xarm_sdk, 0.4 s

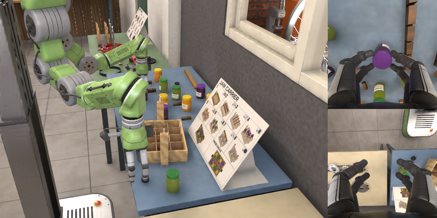R 297 -569 240, 0 0 -100, 0 100 0, 66, tips 18 -41 147, 18 41 147, -18 41 147, -18 -41 147. L 468 316 78, 0 0 -100, 15 99 0, 36, tips 19 25 147, 18 -27 147, -18 -27 147, -18 27 147. Base. Camera 209 -1306 841, 20 85 -48, 97 -23 -1
right.set_servo_cartesian([296.6, -568.7, 240.2, 179.9, 0.1, -180.0])
right.set_gripper_position(445)
right.move_thumb(18.4, -41.2, 146.6)
right.move_index(18.4, 40.9, 146.9)
right.move_middle(-18.4, 40.9, 146.9)
right.move_ring(-18.4, -40.8, 146.9)
left.set_servo_cartesian([467.9, 315.7, 77.6, -179.9, -0.1, 171.1])
left.set_gripper_position(245)
left.move_thumb(18.6, 25.5, 147.1)
left.move_index(18.4, -26.9, 146.8)
left.move_middle(-18.4, -26.9, 147.0)
left.move_ring(-18.4, 27.2, 146.7)
base.move(0.0, 0.0, 0.0)

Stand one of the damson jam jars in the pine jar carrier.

right.set_servo_cartesian([296.4, -568.8, 240.2, 179.9, 0.1, -180.0])
right.move_thumb(18.4, -40.8, 147.1)
right.move_index(18.4, 41.1, 147.0)
right.move_middle(-18.4, 41.1, 147.0)
right.move_ring(-18.4, -41.0, 147.0)
left.set_servo_cartesian([467.6, 316.0, 76.2, -180.0, 0.0, 171.1])
left.set_gripper_position(82)
left.move_thumb(18.7, 1.1, 138.2)
left.move_index(18.4, 6.0, 133.9)
left.move_middle(-18.4, 6.1, 134.0)
left.move_ring(-18.4, -5.0, 134.5)
base.move(-0.1, 0.0, 0.0)
